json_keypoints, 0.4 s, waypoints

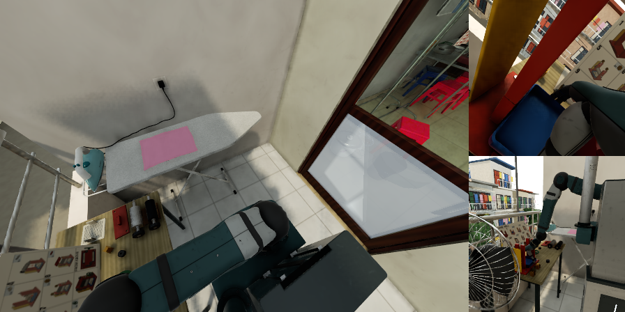R 28 553 23, -5 -1 -100, 4 100 -1, 96, tips 15 -18 119, 21 116 118, 5 116 119. Base. Head -30 53. Camera 4 137 905, 52 -30 -80, -49 -87 0
{"arm": {"points": [34.0, 553.7, 142.6, 26.0, 494.9, 23.2, 30.5, 610.8, 22.2], "thumb": [14.6, -18.3, 119.0], "index": [21.0, 116.0, 117.6], "middle": [4.6, 115.8, 119.3]}, "base": [0.0, 0.0, 0.000], "head": [-0.518, 0.929]}

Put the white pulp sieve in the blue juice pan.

{"arm": {"points": [34.3, 553.7, 142.8, 26.1, 494.9, 23.5, 30.3, 610.8, 22.4], "thumb": [14.3, -25.5, 115.6], "index": [21.0, 119.5, 115.4], "middle": [4.6, 120.2, 116.7]}}
